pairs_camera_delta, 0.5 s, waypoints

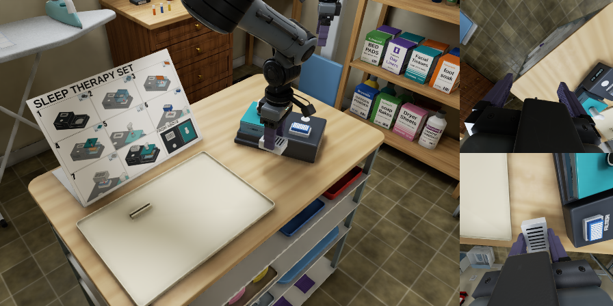R 119 -37 987, -1 76 65, 51 -56 66, 45. L 319 -408 1275, -1 76 65, -15 64 -75, 94. Base. Camera 742, 1 -76 -65

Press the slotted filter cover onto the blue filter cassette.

R: position x=+75 y=-71 z=+60 rotation rx=-0.1 ry=-5.3 rz=-4.9 grip=-10 | L: position x=+0 y=+0 z=+0 | base forward=+0 left=+0 turn_left=+0.0
